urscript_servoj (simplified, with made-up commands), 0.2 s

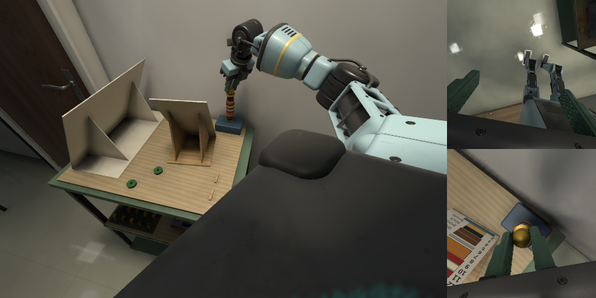R joints 90 66 -61 74 -105 83 14, 562 -560 212, 34 -6 -94, -16 -99 0, 24. L joints 151 59 -91 131 -47 102 -103, 260 239 388, 0 0 -100, 0 -100 0, 110. Torso joints 483. Base. Head -46 46. Camera 114 -58 556, 49 -50 -71, -72 -70 0
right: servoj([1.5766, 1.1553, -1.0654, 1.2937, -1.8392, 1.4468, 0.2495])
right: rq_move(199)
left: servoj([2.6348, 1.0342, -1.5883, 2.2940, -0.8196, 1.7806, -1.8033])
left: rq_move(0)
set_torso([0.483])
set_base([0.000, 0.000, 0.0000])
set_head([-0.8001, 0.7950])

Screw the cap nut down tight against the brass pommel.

right: servoj([1.5914, 1.1129, -1.0831, 1.3206, -1.9849, 1.5300, 0.7199])
right: rq_move(221)
set_base([0.000, 0.000, -0.0001])
